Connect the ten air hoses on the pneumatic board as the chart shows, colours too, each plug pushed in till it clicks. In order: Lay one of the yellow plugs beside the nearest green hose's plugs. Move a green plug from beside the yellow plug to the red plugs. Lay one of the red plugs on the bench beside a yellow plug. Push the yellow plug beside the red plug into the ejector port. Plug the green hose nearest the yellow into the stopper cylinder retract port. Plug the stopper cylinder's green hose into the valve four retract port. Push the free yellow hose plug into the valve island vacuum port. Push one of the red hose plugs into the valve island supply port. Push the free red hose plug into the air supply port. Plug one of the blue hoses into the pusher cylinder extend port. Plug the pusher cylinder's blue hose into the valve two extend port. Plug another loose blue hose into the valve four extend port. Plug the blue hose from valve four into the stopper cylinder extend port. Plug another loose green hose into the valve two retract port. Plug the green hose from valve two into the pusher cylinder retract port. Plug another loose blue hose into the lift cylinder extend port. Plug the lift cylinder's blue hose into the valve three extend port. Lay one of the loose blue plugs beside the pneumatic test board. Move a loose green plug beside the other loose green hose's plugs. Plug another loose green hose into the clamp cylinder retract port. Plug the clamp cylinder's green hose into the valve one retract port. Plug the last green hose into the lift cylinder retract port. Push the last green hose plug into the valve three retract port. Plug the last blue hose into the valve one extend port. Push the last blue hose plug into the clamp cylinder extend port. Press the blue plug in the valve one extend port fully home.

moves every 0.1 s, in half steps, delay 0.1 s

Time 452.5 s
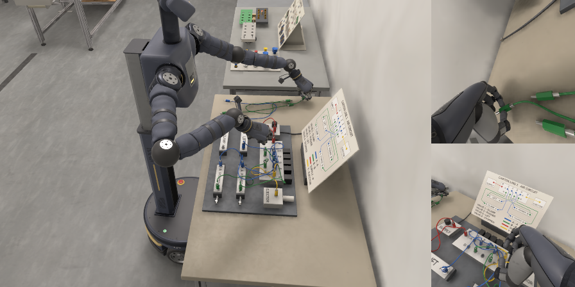C541 R529750545500594535600500501011t517528606i517565608m506543574r490540566l479539560e445701473 L611806695519597517432501573002t517466606i519443608m506455562r490457556l478458551e512736704

hold
hold
hold
R506498521 L500504500
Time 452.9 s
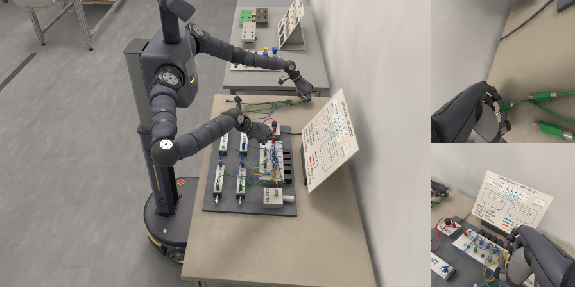C541 R529750545500594535600500501011t517528606i517565608m506543574r490540566l479539560e445701473 L610807695519597517432501574002t518466606i518443608m506455562r490457556l478458551e512737703

R512498546500496497500 L500508500t500494497i501506496
R523500573502492493500e566528518 Lt500498499i500502499
R530500595504490492500e583542527 L500500500t500501500i500499500
R534498610504488492500e599550541 L500486500t500503500i500498500
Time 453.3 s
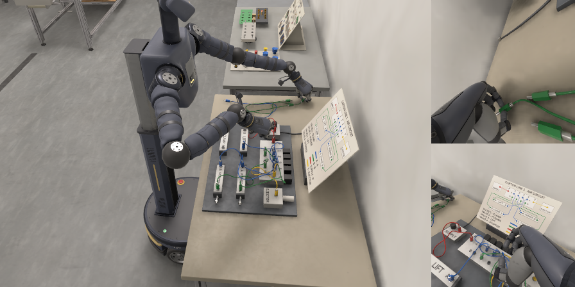C541 R532749554501593535600497504011t517528606i517565608m506543574r490540566l479539560e453705475 L610808695519597517432501574002t518466606i518443608m506455562r490457556l478458551e512737702

R534500617504486492500e602550551 L498470501500502500500t500504500i499497499
R534498617504486492500 L496446501500504500500t500505500i499496499
R536496616506488491500 L486432501498508501500t499505500i499493500m500501505r500502504l501502503
R534498617506488491500 L459454499492524499500m500502507r500501503l500501503
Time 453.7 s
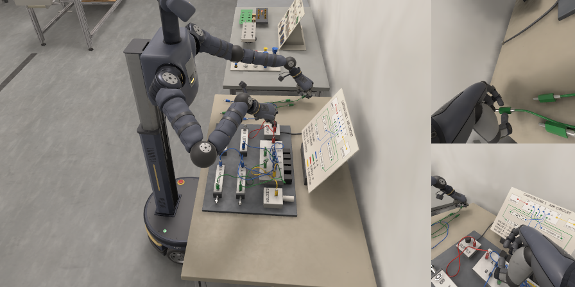C541 R540749582503592539598491515011t517528606i517565608m506543574r490540566l479539560e475715486 L610799695520597517434501575010t518471606i518438607m506455563r490457556l478458551e510735707

R534500617506486491500e581530579 L434482500483540498500t500501500m500501508r500502506l500502505
R535498619506486491500 L429486506480550500500t500499500m500500506l500501503
R535496619506486491500 L440480510481550502500m500500504r500500504
R536500616507486492500 L457502510484542502500m500500503r500500502l501500502
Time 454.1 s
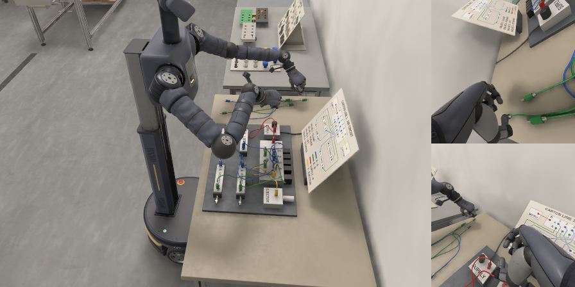C541 R548749608504590543596484525011t517528606i517565608m506543574r490540566l479539560e493723503 L597793695523597500459510591013t517473606i517433608m506457572r490459562l478460556e502735716

R536500613507488492500e552512591 L470534507490532503500r500500502
R533500603507488492500e544504585 L483546501494518502500r500500502
R529498591505490494500 L493540500497508502500r500500502l500500502
R522498569504492495500 L497522500
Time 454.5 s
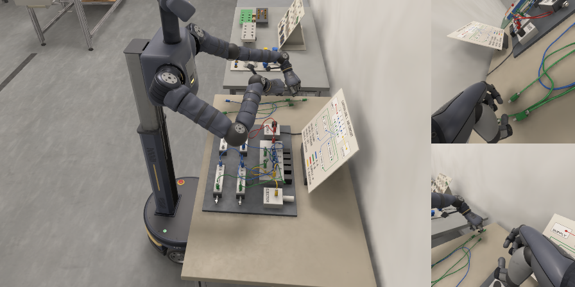C541 R555749632504588547592478533011t517528606i517565608m506543574r490540566l479539560e504725523 L592800695521597489477516596013t517473606i517433608m506457574r490459565l479460558e505736713

R514498545505494496500 L499506498500500500500r500501501
R506500521503498498500
R501500504
hold
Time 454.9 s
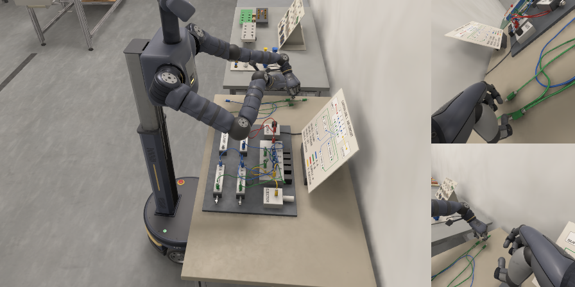C541 R558748641504587549590476536011t517528606i517565608m506543574r490540566l479539560e508726533 L591802695521597488478516596012t517472606i517433608m506457574r490460566l478460560e506736711

hold
hold
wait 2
L500500487508500501500
L501502474520502503500
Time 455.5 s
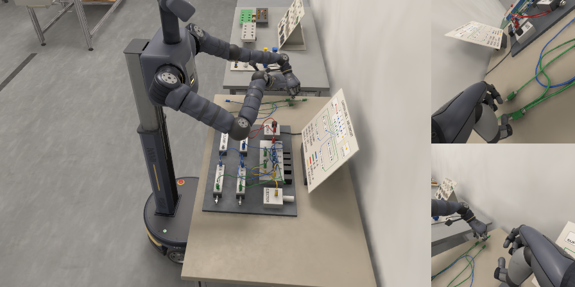C541 R558748641504587549590476536011t517528606i517565608m506543574r490540566l479539560e508726533 L591802695521597489477516596012t517472606i517433608m506457574r490460566l478460560e506736711

L501506462530504507500e499494506
L502510453534502509500e509490498
L502516456530502507500
L500522467524502505500
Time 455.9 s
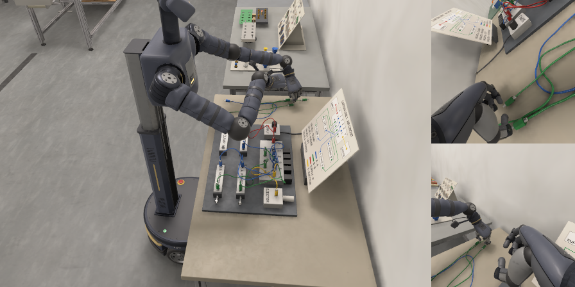C541 R558748641504587549590476536011t517528606i517565608m506543574r490540566l479539560e508726533 L592803689516598508479495598012t517472606i517433608m506457574r490460566l478460560e506735712

L501524482514502502500
L498526494503500500500
L498520501492500499500
L500510503486500498500t500496500i500504500
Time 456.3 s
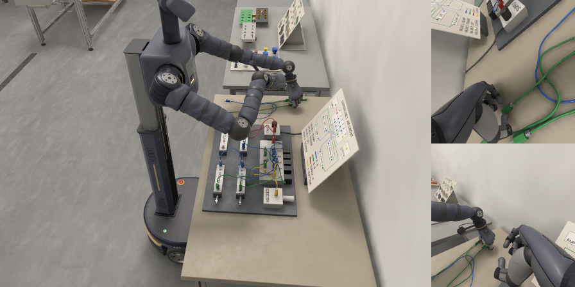C541 R558749641504587549590476536011t517528606i517565608m506543574r490540566l479539560e508726533 L592808685514597519480484597012t517472606i517433608m506457574r490460566l478460560e508736708

L500504500490500497500t500495500i500505500
Li500505500
Li500505500
Li500505500
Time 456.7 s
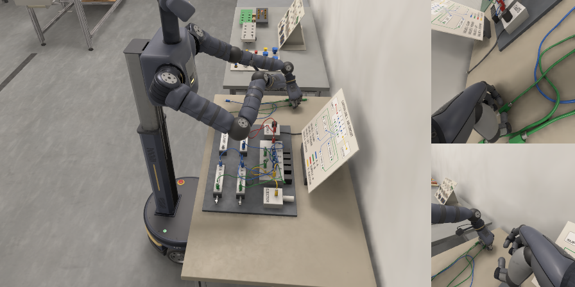C541 R558748641504587549590476536011t517528606i517565608m506543574r490540566l479539560e508726533 L592810684515598512480491598007t517469606i518437608m506457574r490460566l478460560e508738708

Lt500499500i500505500
Lt500497500i500501500
Lt501499499i501502499r500500499
Lt501496497i501505497m500500497r500500497l500500498
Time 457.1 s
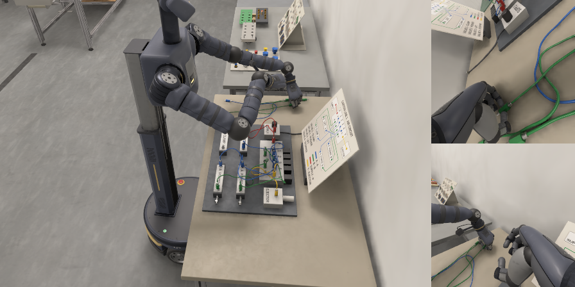C541 R558748641504587549590476536011t517528606i517565608m506543574r490540566l479539560e508726533 L592810684515598512480491597003t517467607i518441608m506457574r490460566l478460560e508738708

Lt501493496i501508496l501500497
L500500500m500500497r500500497
L500492500t501492497i502508497m500500497r500500497l501499498
L500484500m500500497r500500497l501500498
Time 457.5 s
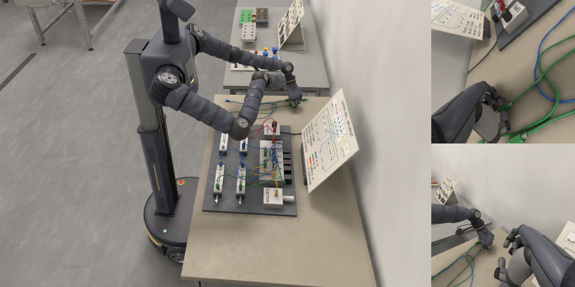C541 R558749641504587549590476536011t517528606i517565608m506543574r490540566l479539560e508726533 L592810685515598512480491597002t518466606i518442607m506457571r490460563l479460557e508738708

L500472500t500495498i501505498m500500497r500500497l500500498
L500464500t500497498i499503498m500500497r500500497l500500498
L500462500m500500497l500500498
L500466500m500500497r500499498l500499498
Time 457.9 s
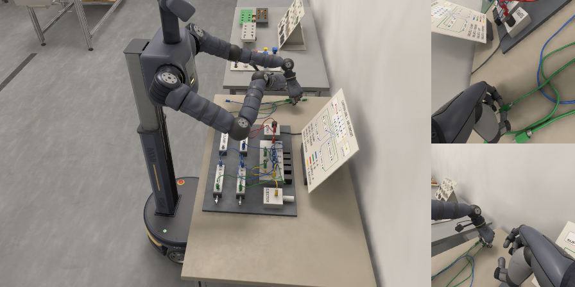C541 R558749641504587549590476536011t517528606i517565608m506543574r490540566l479539560e508726533 L592804685515598513480491597002t518466606i518442608m507456567r490460559l479460554e507736710

L500476500i501504498m500499498
L499488498
L500496500r499498499
hold
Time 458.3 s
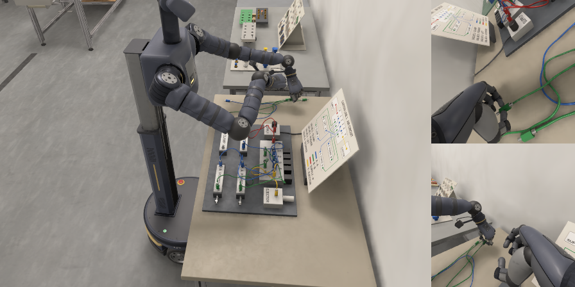C541 R558749641504587549590476536011t517528606i517565608m506543574r490540566l479539560e508726533 L591800685515598513480491597002t518466606i519442608m507456564r490459558l479459553e506735713

hold
hold
R498498501494500499500 L498478497498498501500
R496496505490500500500 L496454491495492506500
R498494507488500501500 L489442478488480514500
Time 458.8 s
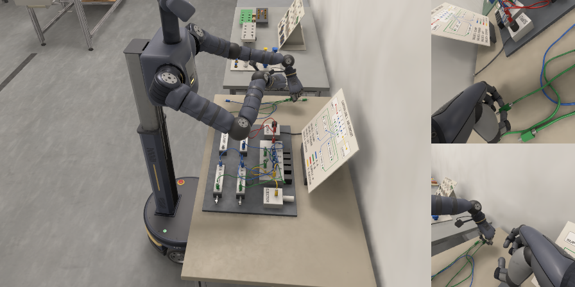C541 R558748641504588548590476536011t517528606i517565608m506543574r490540566l479539560e508726533 L591798684515598512479491597002t518466606i519442608m507456564r490458557l478459552e506734713

R498496507490498500500 L482444463481470522500
R498496504494498499500 L477458457475462527500
R500498500497500500500 L475472454471458527500e484502512
L474478452468458527500e477506515
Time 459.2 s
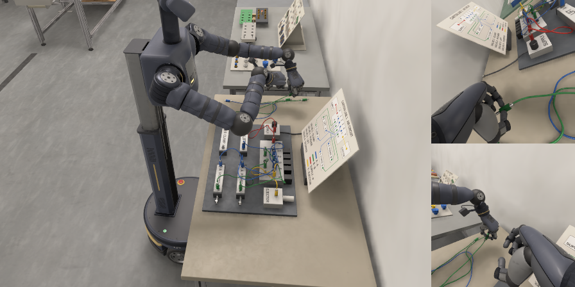C541 R557748642504591542590479538011t517528606i517565608m506543574r490540566l479539560e510723536 L587787677499600501460499592002t518466606i519442608m507456564r490458557l478459552e505732716

L471478452467458525500
R498500501 L468476451463460523500
L465472451463460523500
L462466453463460523500
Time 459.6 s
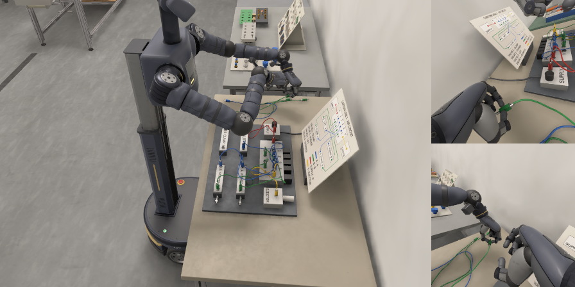C541 R558748642504591541590479538011t517528606i517565608m506543574r490540566l479539560e510722536 L581781666484595473433510574002t518466606i519442608m507456564r490458557l478459552e498735720

L460458455463460523500
L456458458462462526500
L453458465462464526500t500498499l500500499
L452460474461464527500t501497499i501505497
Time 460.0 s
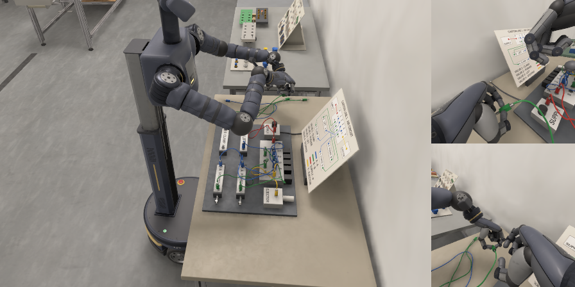C541 R557748642504591541590479538011t517528606i517565608m506543574r490540566l479539560e510722536 L572772655481580443413513547002t518466606i519442608m507456564r490458557l478459552e488736726

L451460479459466526500t500498499m500500499r500499499
L454464482463468523500t501497498e447478533
L459470486467472520500t500498499i500504498l500499500
L468478491475478514500
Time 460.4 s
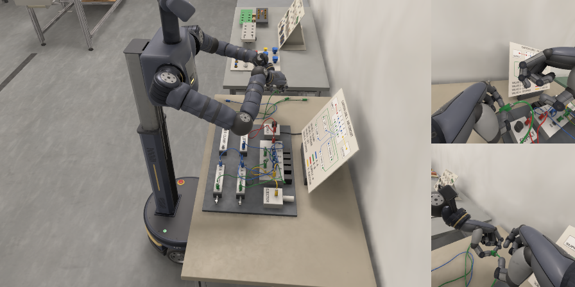C541 R557748642504591541590479538011t517528606i517565608m506543574r490540566l479539560e510722536 L562763649486557419402505520002t518466606i519443608m507456563r490457556l478459551e476733733

L478486494482486509500m500500501
L489492496489494506500r500500501l501500500
hold
L502500499500500500500
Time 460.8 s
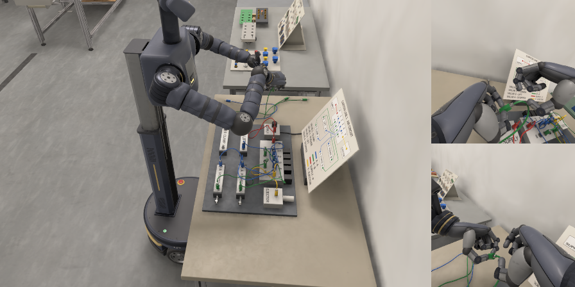C541 R557748642504591541590479538011t517528606i517565608m506543574r490540566l479539560e510722536 L557759647493544410400499508002t518466606i518443608m507456564r490457557l478458551e470730736

hold
hold
hold
hold
R500508503510500500500
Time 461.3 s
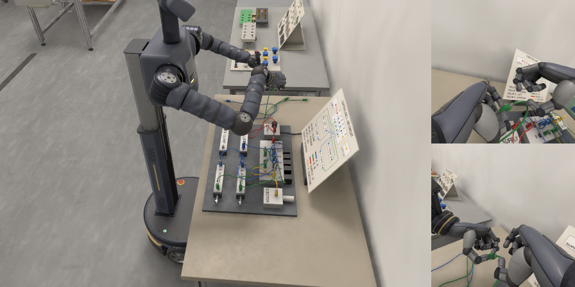C541 R557748642504591541590479538011t517528606i517565608m506543574r490540566l479539560e510722536 L557759647493543410400499508002t518466606i518443608m507456564r490457557l478458552e470730736

R499516506518500501500
R498526507522498503500
R500530510521498501500t500504500i500496500
R500526513513500500500t500502499i500498499r500500499
